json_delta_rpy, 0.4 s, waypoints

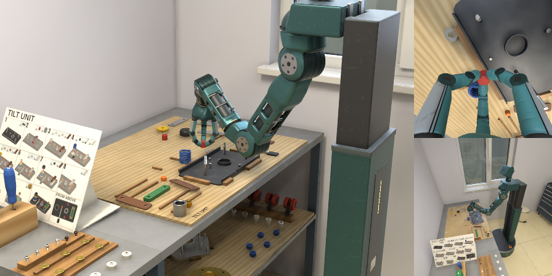R 519 -186 867, 5 -2 -100, -51 86 -5, 14, tips 0 -14 151, 13 8 151, -14 8 152. Base. Camera -614 1667 1629, 49 -81 -33, -86 -52 0

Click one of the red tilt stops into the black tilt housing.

{"arm": {"position": {"x": -15.0, "y": -1.5, "z": -20.8}, "rotation": {"roll": -0.1, "pitch": 0.6, "yaw": -1.1}, "grip": 0.13, "thumb": {"thumb_x": -1.0, "thumb_y": 25.0, "thumb_z": -15.0}, "index": {"index_x": -32.0, "index_y": -16.0, "index_z": -25.0}, "middle": {"middle_x": 34.0, "middle_y": -21.0, "middle_z": -29.0}}, "base": {"forward": 0.1, "left": 0.0, "turn_left": 0.0}}
